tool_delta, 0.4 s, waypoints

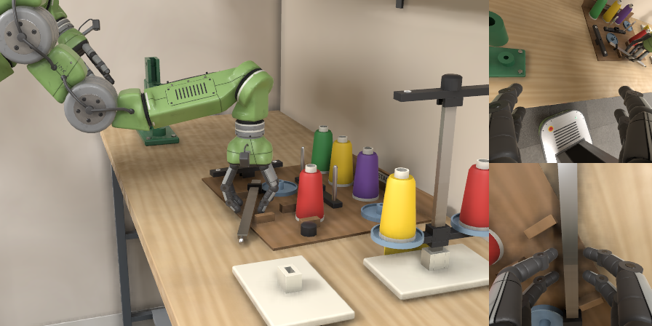R 8 496 1247, 0 100 0, -99 0 12, 34, tips 18 -24 147, 18 25 147, -18 25 147, -18 -25 146. L -371 305 1646, 62 76 -20, 13 -36 -93, 126, tips 18 74 147, 18 -74 147, -18 -74 147, -18 74 147. Base. Camera 516, 0 31 95, 100 1 0

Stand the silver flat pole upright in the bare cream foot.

R500500500500500500487t500508500i500493500m500493500r500507500 L500500500500500500500 B500500500
